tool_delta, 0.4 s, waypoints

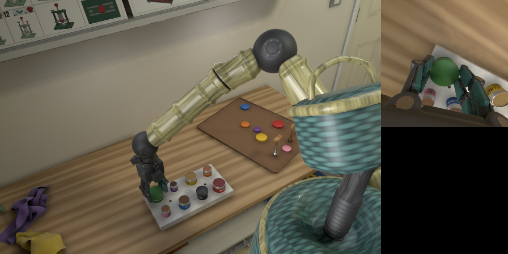R -191 880 731, 0 100 1, 77 0 63, 55. Camera 949, -4 63 78, 100 7 0

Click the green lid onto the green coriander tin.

R499500501500499500516
